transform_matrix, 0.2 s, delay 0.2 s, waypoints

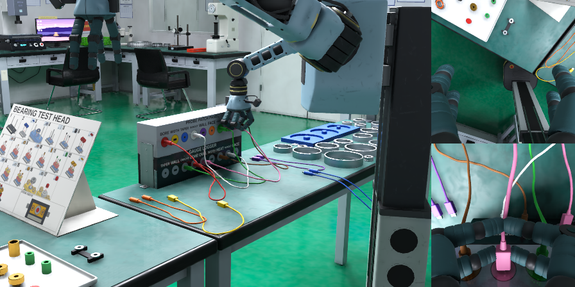R 359 -559 129, -2 1 -100, 48 88 0, 0, tips 19 -5 108, 19 6 108, -19 13 107, -19 -13 107. L 521 227 443, 0 0 -100, 0 -100 0, 112, tips 19 66 131, 19 -66 131, -19 -66 131, -19 66 131. Base. Camera 69 1250 538, 20 -95 -24, -98 -20 0
right matrix: -0.878 0.478 -0.018 0.359 0.478 0.878 0.008 -0.559 0.020 -0.002 -1.000 0.129; gripper: 0.000; thumb: 0.019 -0.005 0.108; index: 0.019 0.006 0.108; middle: -0.019 0.013 0.107; ring: -0.019 -0.013 0.107
left matrix: 1.000 0.001 -0.001 0.521 0.001 -1.000 0.000 0.227 -0.001 0.000 -1.000 0.443; gripper: 0.112; thumb: 0.019 0.066 0.131; index: 0.019 -0.066 0.131; middle: -0.019 -0.066 0.131; ring: -0.019 0.066 0.131
base: 0.000 0.000 0.000

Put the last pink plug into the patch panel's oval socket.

right matrix: -0.877 0.480 -0.008 0.372 0.480 0.877 0.000 -0.564 0.007 -0.004 -1.000 0.129; thumb: 0.019 0.010 0.094; index: 0.019 -0.014 0.085; middle: -0.019 -0.008 0.087; ring: -0.019 0.008 0.087
left matrix: 1.000 0.001 -0.003 0.522 0.001 -1.000 -0.001 0.227 -0.003 0.001 -1.000 0.442
